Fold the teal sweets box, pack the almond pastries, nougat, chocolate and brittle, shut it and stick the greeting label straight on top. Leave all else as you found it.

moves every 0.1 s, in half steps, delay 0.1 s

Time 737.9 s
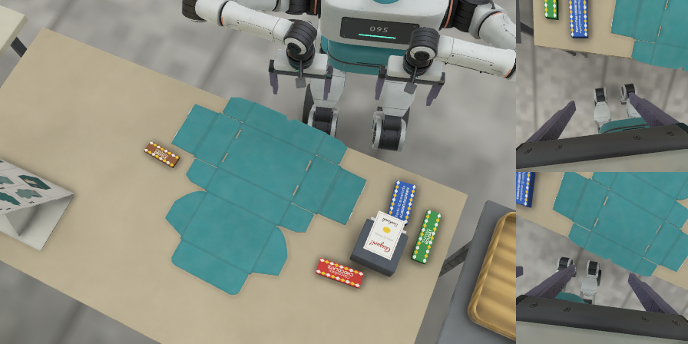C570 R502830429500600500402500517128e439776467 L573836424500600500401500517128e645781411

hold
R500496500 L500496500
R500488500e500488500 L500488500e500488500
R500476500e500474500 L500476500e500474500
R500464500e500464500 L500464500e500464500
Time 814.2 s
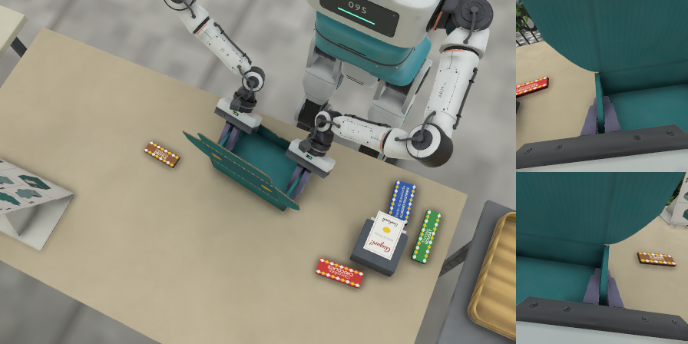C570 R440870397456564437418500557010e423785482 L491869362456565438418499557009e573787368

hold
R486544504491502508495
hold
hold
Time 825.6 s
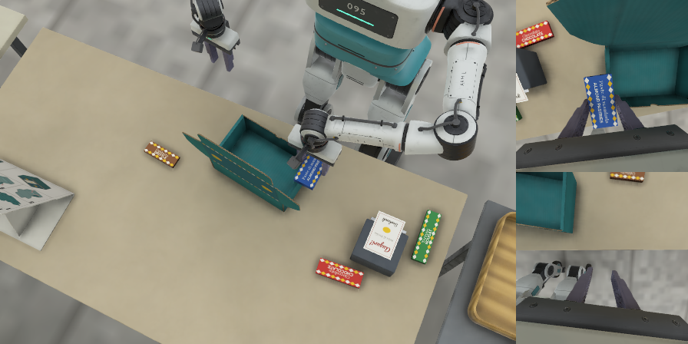C570 R445839460500600500417499556045e426768532 L507845380501600501414501550057e581763364

L405500511499508503500e417506534
L414504512499508503500
L432504509499506503500
L457504505498504501500
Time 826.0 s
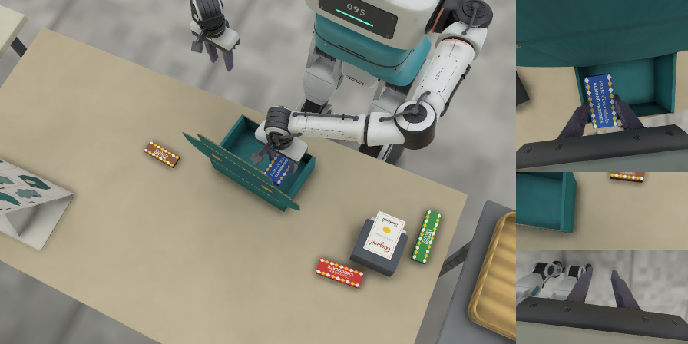C570 R445839460500600500417499556045e426768532 L487846383501600501417500556057e561764371

L479500502
hold
hold
L501500497
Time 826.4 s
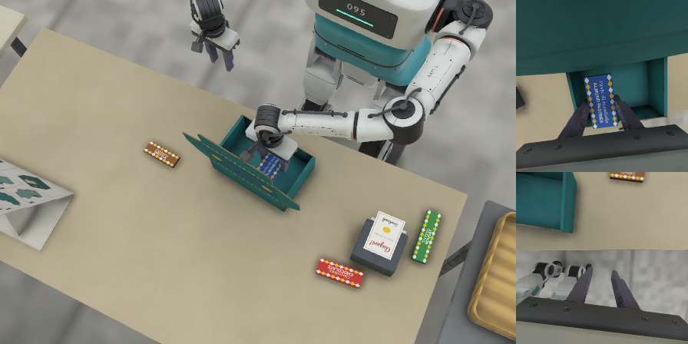C570 R445839460500600500417500556045e426768532 L483846384500600500418500557057e556766375

L501502497
L500512500
L501526502
L501546502
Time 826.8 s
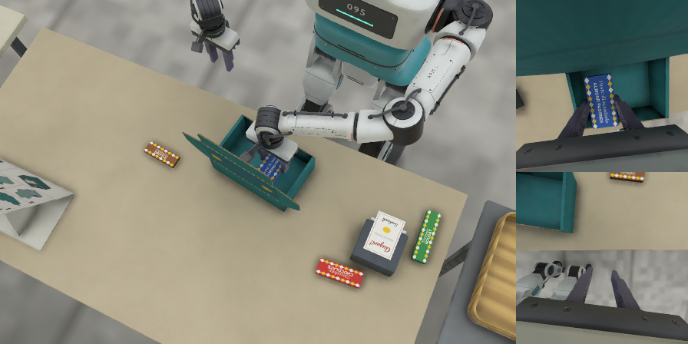C570 R445839460500600500417500556045e426768532 L483848384500600500418500557057e556766375

L501562502
L501570502
L499570503e490534508
L499560503e497526508
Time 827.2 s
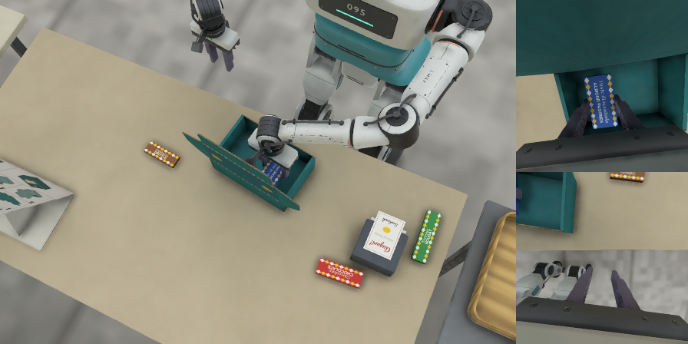C570 R445839460500600500417500556045e426768532 L483862384501600500418501557057e555774375

L500546500e496524506
L500532500e500518504
L500522500500498500514e497512503
L500510500
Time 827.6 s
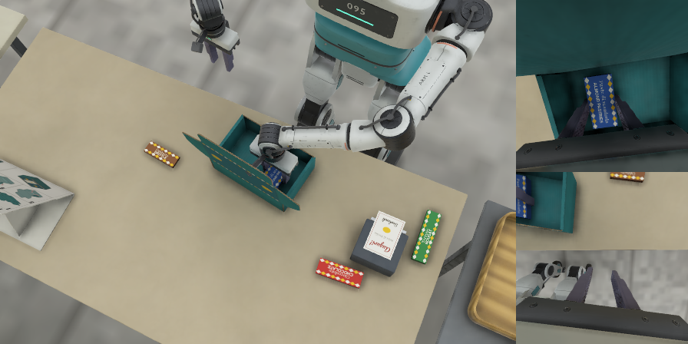C570 R445838460500600500417500556045e426768532 L483871384500600500418500557057e553780377

L500502500500500500500
L500498500
hold
hold
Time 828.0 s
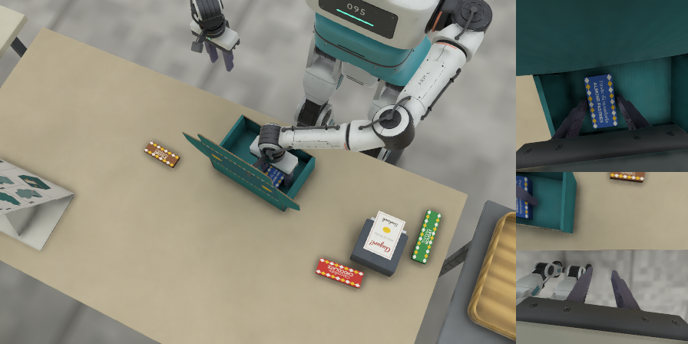C570 R445838460500600500417500556045e426768532 L483872384500600500417500556071e553780377

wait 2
L500482500
L500462500
L500438500
L500422500
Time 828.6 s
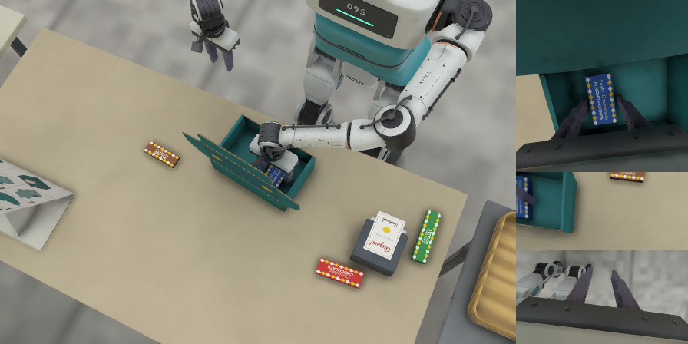C570 R445839460500600500417500556045e426768532 L483868384500600500417500556071e554778377

L501412497e511450489
L506414498500498500506e514446492
Re501500502 L525426492500490500500
L547446483502480499500
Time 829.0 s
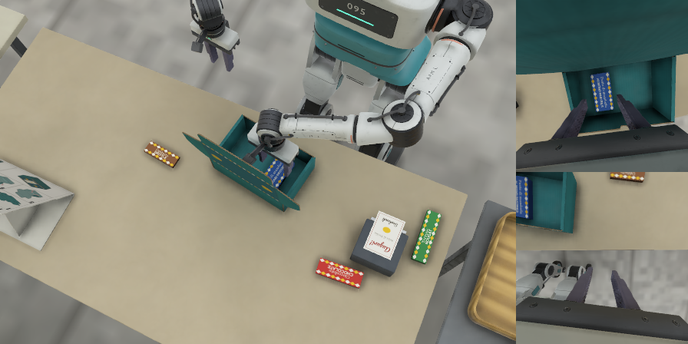C570 R445839460500600500417500556045e426768532 L483850384500600500417500556071e556767374

L569472469503470501500
L587502460502462499500
L592512451500452500500
L590514445501444502500
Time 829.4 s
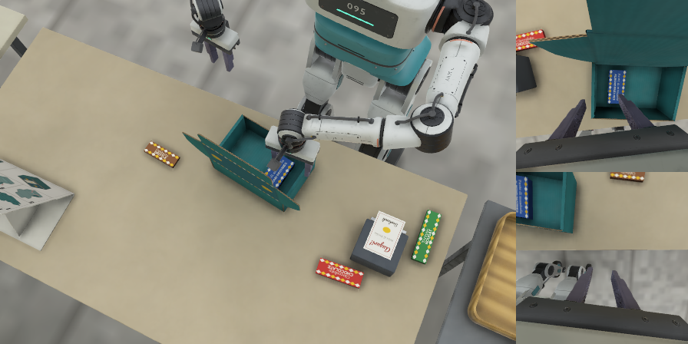C570 R445839460500600500417500556045e426768532 L498843378499600500407499537077e571761367

L584512437501436502500
L575514426500430500500
L557514414501424502500e558500493
L542514403501422502500
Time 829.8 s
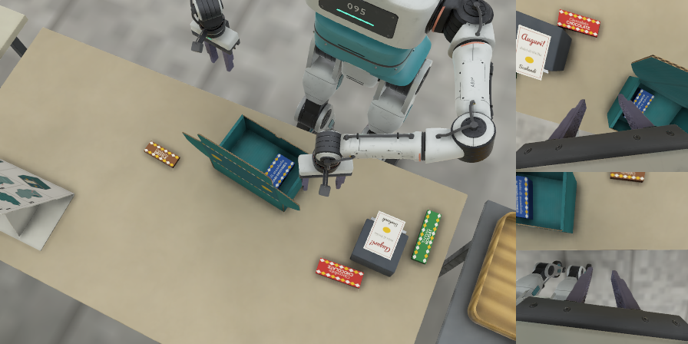C570 R445839460500600500417500556045e426768533 L516846364497600499401497489077e591763362

L526514396500424500500
L515518394498428501500
L504518394496434502500
L499520394496440502500
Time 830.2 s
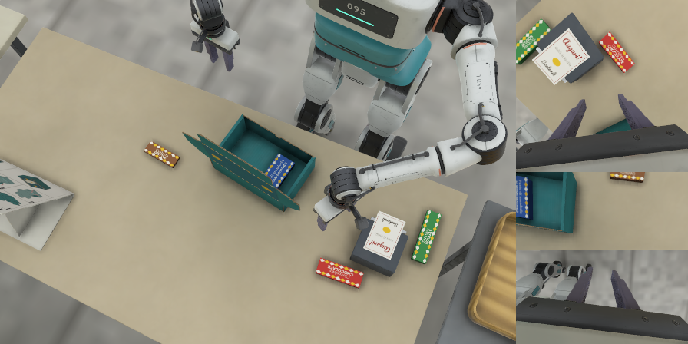C570 R445839460500600500417500556045e426768533 L523849341497600498423496436077e596765361

L498520397496448502500e454522504
L500520405496456502500e446520505
L500516426496468502500
L498510453497480499500
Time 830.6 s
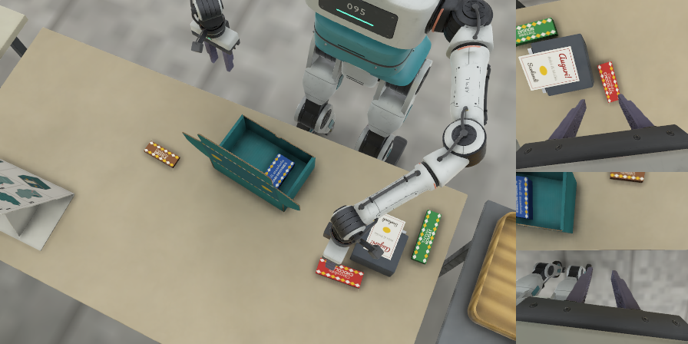C570 R445838460500600500417500556045e426768532 L523854319497600496456495410077e586770362

L497504477497490499500
L497500493
hold
hold
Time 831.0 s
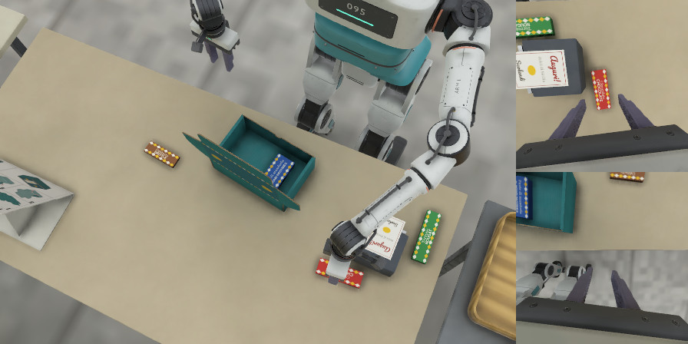C570 R445839460500600500417500556045e426768532 L523855312498600495465495406077e580773364

L497512497
L496526495500498500500
L495544493
L494554490498498501500
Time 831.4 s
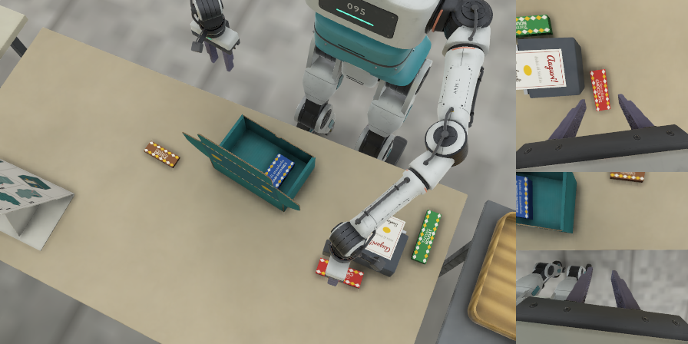C570 R445839460500600500417500556045e426768532 L523858312498600495466494406077e579774364

L495556493
L499548498500498500461
L499536498
L499524498
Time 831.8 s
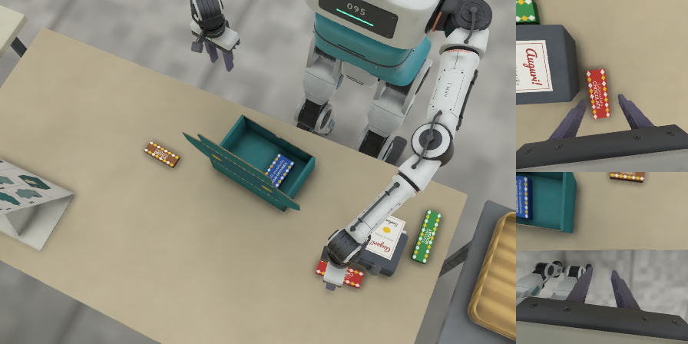C570 R445839460500600500417500556045e426768532 L522869311498600495467494406077e573782367

L498512501
L500504500
hold
L500504500500500500493
hold
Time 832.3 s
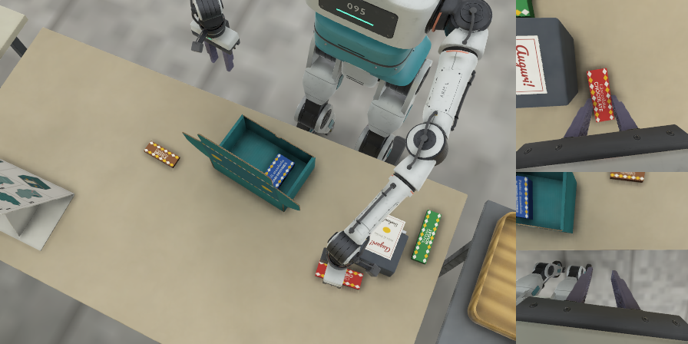C570 R445839460500600500417500556045e426768532 L522872310498600495467494406044e572784368

hold
L500488500
L500470500500502500500
L501442502500506500500
L500424511500512500500e534444482
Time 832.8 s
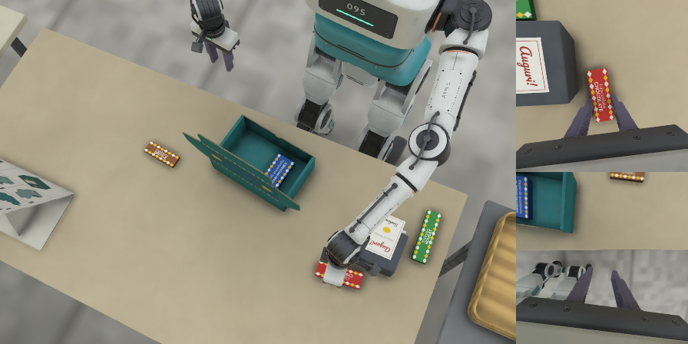C570 R445839460500600500417500556045e426768532 L522869310498600494467494406044e573782367

L498412522500524500500
L496412536502536499500
L496420554502546499500
L497430571502550499500
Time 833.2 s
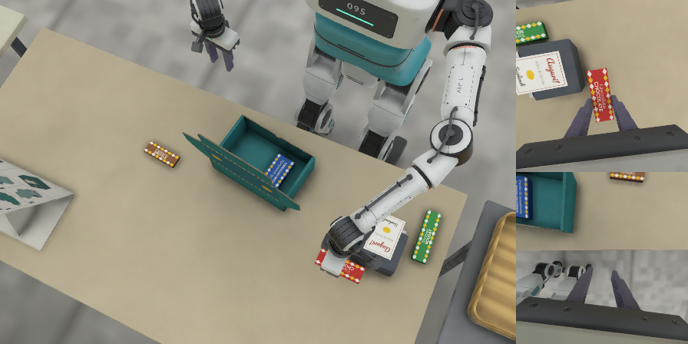C570 R445839460500600500417500556045e426767532 L521851315497600494451493413044e583770363

L494448585502552499500
L491464594502552499500e534470499
L489480598502550499500e524476501
L485492599502548499500e509486501
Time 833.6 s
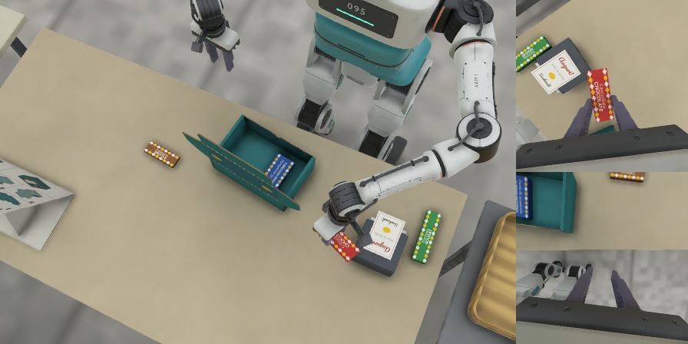C570 R445839460500600500417500556045e426768532 L520839333495600495421493439044e593761362

L479502600502546499500e498494501
L472506600502546499500e486496502
L465510599502544499500
L461514594502542499500
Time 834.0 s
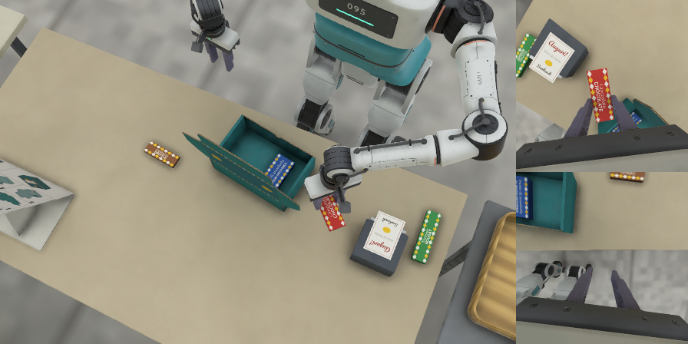C570 R445838460500600500417500556045e426768532 L516839355494600497405494470044e593759362

L455516590503540501500
L448516584503540501500
L440516579500540500500e431506516
L433516573500538500500e420508522
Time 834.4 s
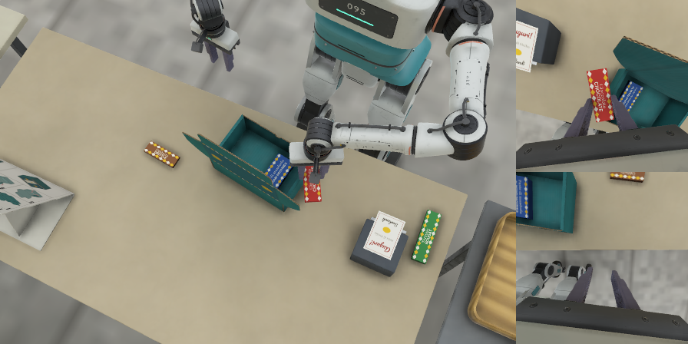C570 R445839460500600500417500556045e426768532 L506842375494600500400494502044e583761363

L426514567501536502500e418514527
L420510559501536502500e417516534
L415506550501534502500e415516542
L410504544501532502500e417516550
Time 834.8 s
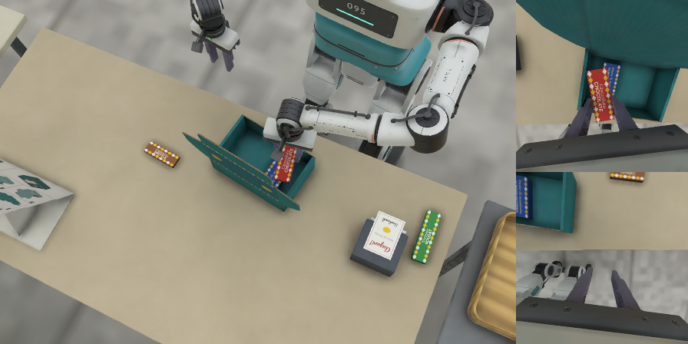C570 R445839460500600500417499556045e426767532 L490845389495600502405495530044e565764370

L411500535499530503500
L418498527499526503500
L438496517499520503500
L461500510498512501500
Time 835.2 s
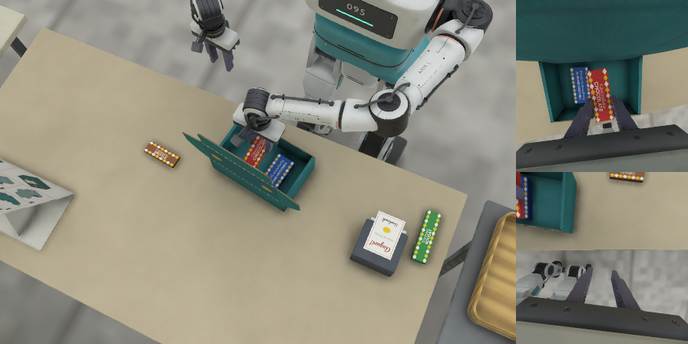C570 R445839460500600500417499556045e426768532 L471846398495600504414494551044e547768382

L480500504498506501500
hold
L499498498
hold
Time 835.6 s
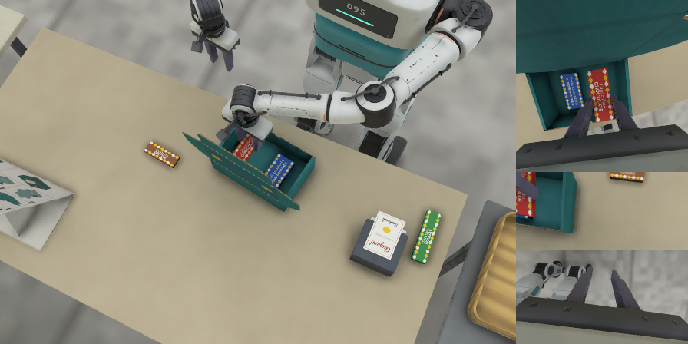C570 R445839460500600500417500556045e426768532 L465846400496600503418494556044e542769387

hold
hold
L499512498
L499528498
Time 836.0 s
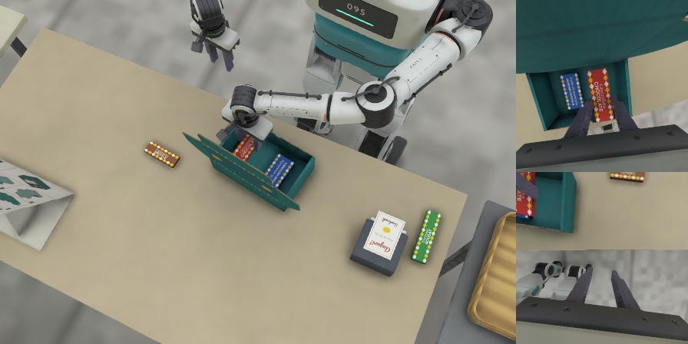C570 R445839460500600500417500556045e426768532 L465846399495600503417494556044e542769387

L499548498
L499562498
L499570498e495536509
L497570499e495532513
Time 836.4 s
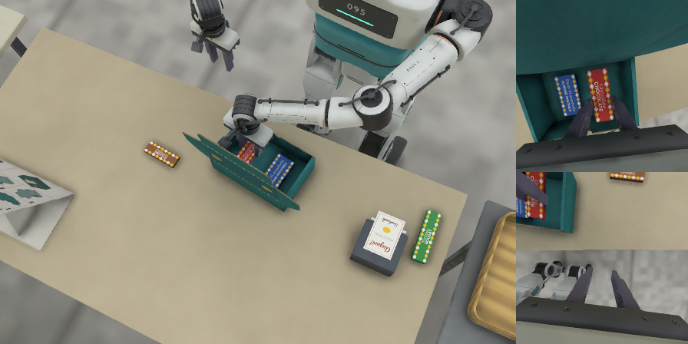C570 R445839460500600500417500556045e426768532 L465857399496600504418494556044e541775388

L497560499
L499546498
L499534498
L500522500501500502514
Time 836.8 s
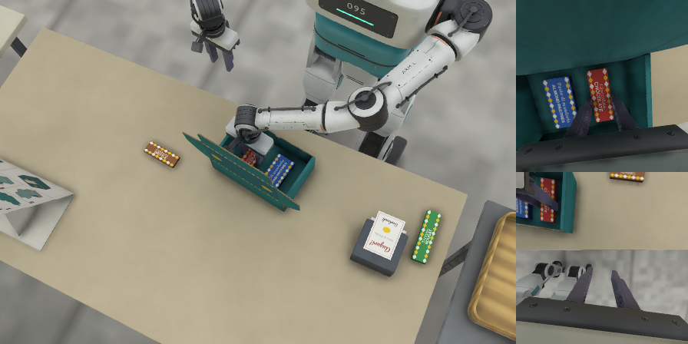C570 R445839460500600500417500556045e426767532 L465870398496600503417494556044e540782391

L500510500
hold
hold
hold
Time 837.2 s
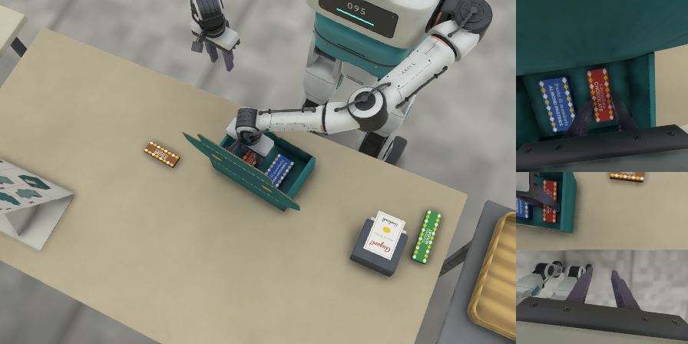C570 R445839460500600500417500556045e426767532 L465871398495600504417494556055e540783391

hold
hold
L500500500
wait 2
R488504488500510500527 L500484500
R476508473500522500500 L500464500
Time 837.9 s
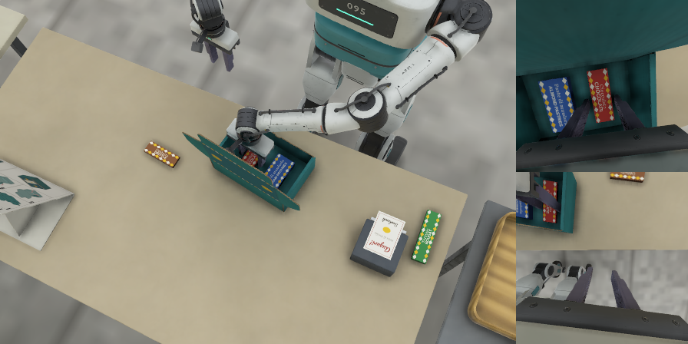C570 R445839460500600500418500557045e426767532 L465871398495600504417494556058e540784391

R461514453500536500500 L500440500
R446518438500548500500e482476440 L500424500e505452485
R435522427500556500500 L502416499e505446487
R431522422498560501500 L506416498499500498514
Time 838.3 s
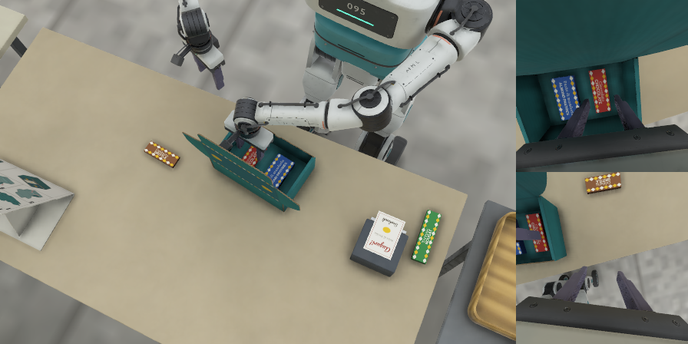C570 R435842449500600501439499579072e422764523 L465857398495600503418494556058e541776388

R433524422498560501500 L521426489
R433524422498560501500 L542442481
R433522422498560501500 L565470469502496499500
R430522421499560503500 L583496461501494497500e574480443
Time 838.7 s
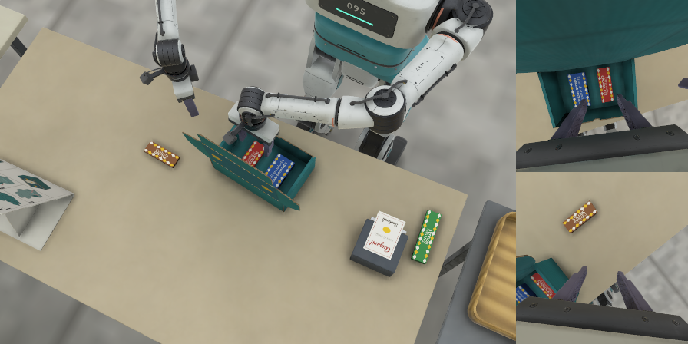C570 R420847432501600501481499598072e420761506 L471842395495600503417494556072e546767382

R430524421499562503500e506506415 L593508457
R434524424498560501500e512504413 L596510456499496498500
R434522425499558503500 L596512456499496498500
R439522432499554503500 L596514456500496496500
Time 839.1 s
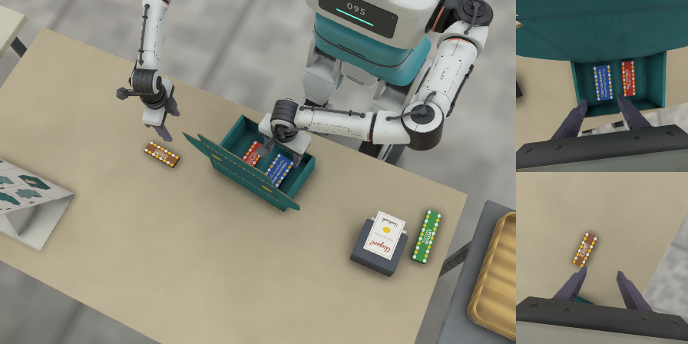C570 R405852415501600501527499596072e421762486 L492844386495600502415495553072e564762370

R454516447499540503500 L596510454500496496500
R469512467499526503500 L596510454501494497500
R484506483496514502500 L596508456499494498500
L596510456499496498500
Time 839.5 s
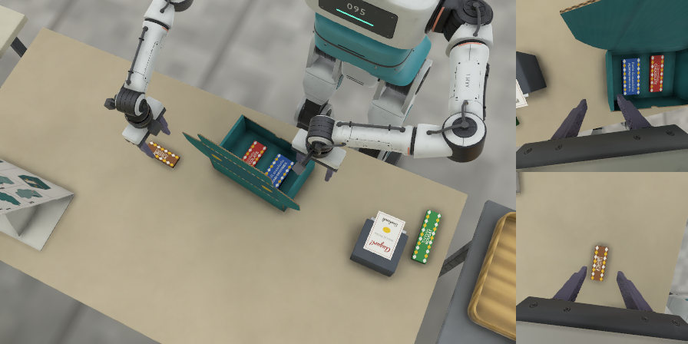C570 R396855405501600501552499585072e426768470 L513846376496600502413496549072e585763363

L595510457500496496500e594496496
L596510456500496496500
L595510456499496498500
L596512456499496498500
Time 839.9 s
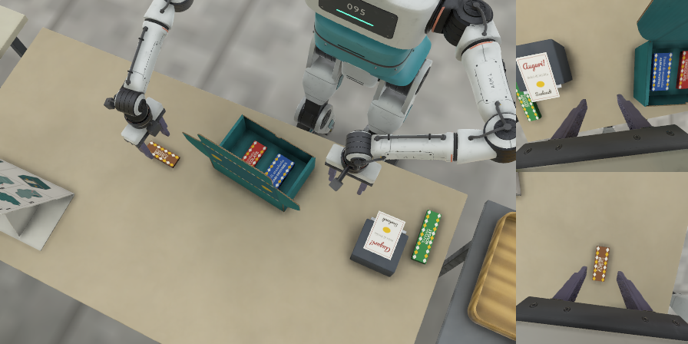C570 R396856404500600500553500585072e426769471 L534848366497600501412497547072e606763362

L596512456498494496500
R500500500 L595510457e579502524
L595512457501496497500e574500528
L594512455501494497500
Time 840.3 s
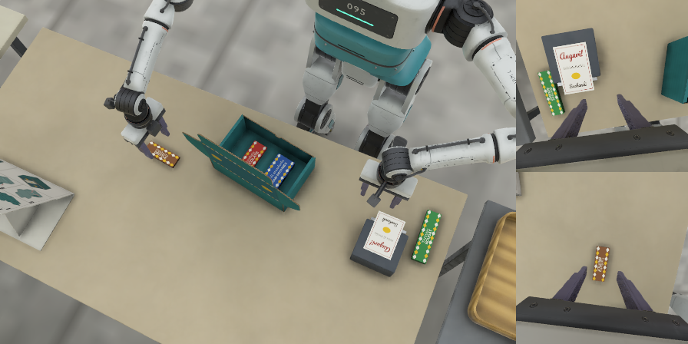C570 R396855404500600499553500585072e426768471 L555850356498600501410498544072e626765366

L594512455
L595514456498496496500
L591514458
L583512459499496498500
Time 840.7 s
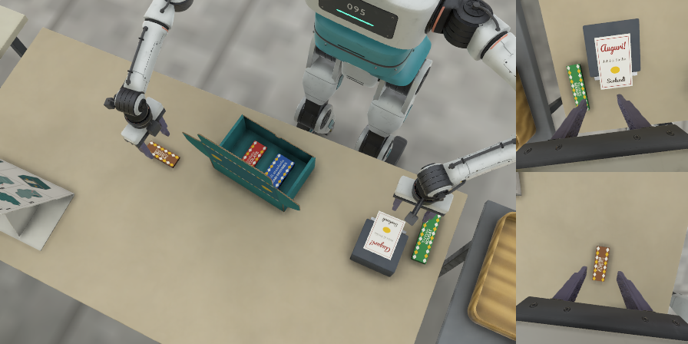C570 R396855404500600499553500585072e426769471 L576853347499600501409499541072e642767374

L563510470499496498500
L542508481
L520504490
hold
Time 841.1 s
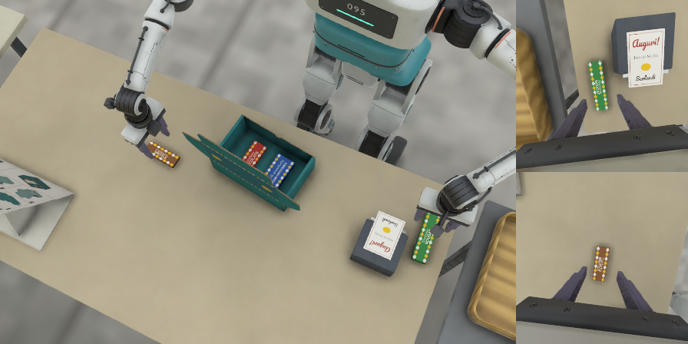C570 R396855404500600499553500585072e426769471 L588855341500600501408500539072e649769379

hold
hold
hold
R499512498 L500510500
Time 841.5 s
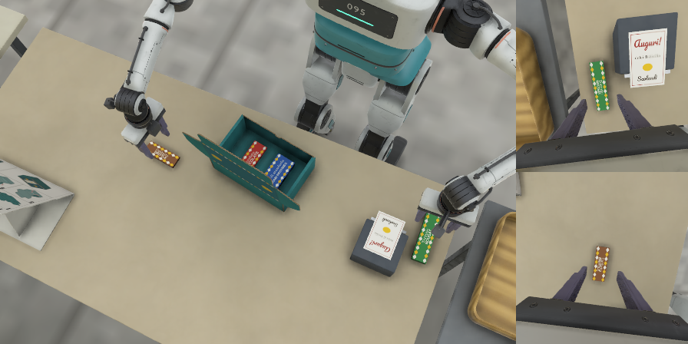C570 R396855404500600500553500585072e426769471 L588855340500600500408500539072e650769379

R497526497 L500526500
R496542495 L502544499e493504494
R498554494 L502556499e490504491
R496556495 L502554499
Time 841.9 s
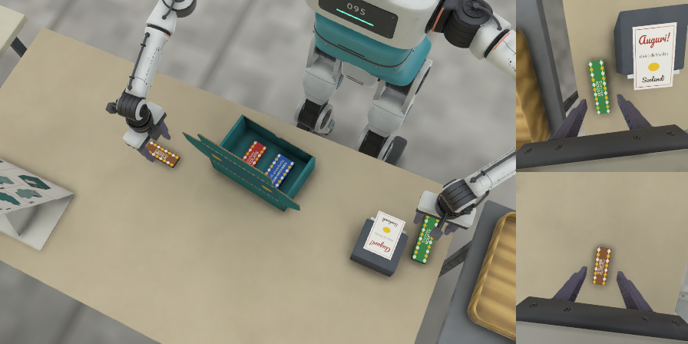C570 R395862404500600500553500585072e427772469 L589862340500600500408500539072e649770378

R499548498500500500461 L503548501500500500461
R500534500 L502536499
R500524500 L500524500
R498514501 L500512500
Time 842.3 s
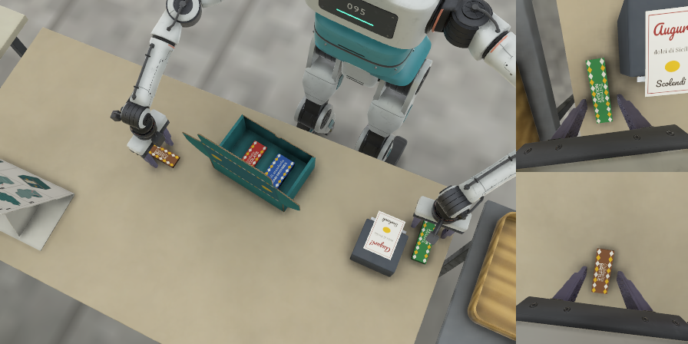C570 R395872403501600500552500585070e429778465 L589872340500600501408500539072e646772376

hold
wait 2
R500500500500500500493
R500500500500500500504 L500500500498500501493
hold
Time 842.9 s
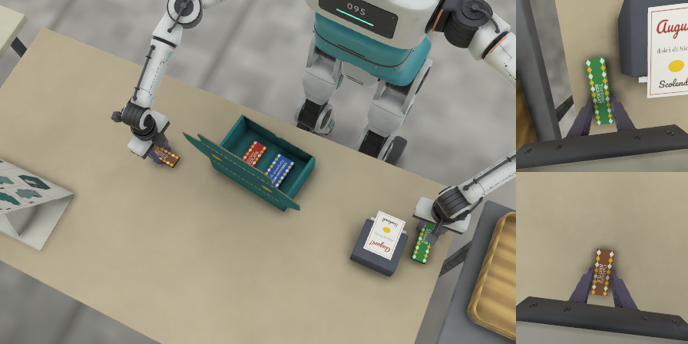C570 R395873403500600500553500585039e429780465 L589873340500600500408500539039e646772376

hold
R499482498 L500486500
R500462500 L500470500
R506438504500494500500e486454519 L500448500
